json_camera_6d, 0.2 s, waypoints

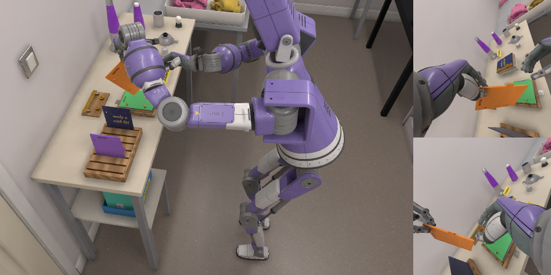R -193 -276 1451, -89 46 -3, -36 -65 66, 22, tips 15 28 124, 21 65 125, 4 65 125, -13 66 122. L -298 -284 1339, -21 61 76, 37 77 -52, 0, tips 14 -41 124, 24 -54 125, 5 -55 125, -10 -43 56. Base. Camera 2012, 2 -64 -77
{"right": {"position": [-0.193, -0.276, 1.451], "rotation": [-0.288, -0.597, -0.748, -0.364, -0.655, 0.663], "gripper": 0.022, "thumb": [0.015, 0.028, 0.124], "index": [0.021, 0.065, 0.125], "middle": [0.004, 0.065, 0.125], "ring": [-0.013, 0.066, 0.122]}, "left": {"position": [-0.298, -0.284, 1.339], "rotation": [0.904, -0.177, 0.389, 0.374, 0.769, -0.519], "gripper": 0.000, "thumb": [0.014, -0.041, 0.124], "index": [0.024, -0.054, 0.125], "middle": [0.005, -0.055, 0.125], "ring": [-0.010, -0.043, 0.056]}, "base": [0.000, 0.000, 0.000]}

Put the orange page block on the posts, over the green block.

{"right": {"position": [-0.205, -0.271, 1.423], "rotation": [-0.180, -0.523, -0.833, -0.372, -0.748, 0.550], "gripper": 0.022, "thumb": [0.015, 0.028, 0.125], "index": [0.021, 0.065, 0.125], "middle": [0.004, 0.065, 0.125], "ring": [-0.013, 0.066, 0.122]}, "left": {"position": [-0.298, -0.284, 1.339], "rotation": [0.904, -0.176, 0.389, 0.373, 0.770, -0.518], "gripper": 0.000, "thumb": [0.019, -0.074, 0.107], "index": [0.020, -0.037, 0.116], "middle": [0.005, -0.038, 0.115], "ring": [-0.010, -0.042, 0.056]}, "base": [0.000, 0.000, 0.000]}
